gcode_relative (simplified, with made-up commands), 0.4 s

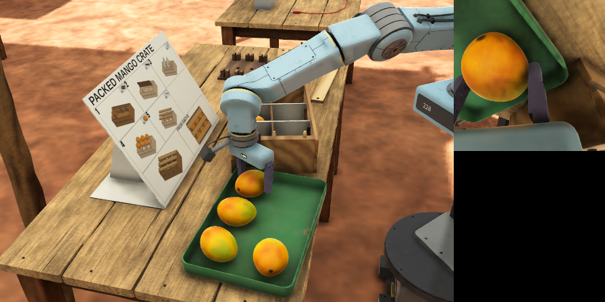R 762 31 44, 1 1 -100, 39 -92 0, 72. Camera 1093 902 708, -27 -80 -54, -94 35 -4

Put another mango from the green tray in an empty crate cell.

G91 G1 X0.0 Y0.0 Z0.0 A0.0 B0.0 C0.0 S62.7
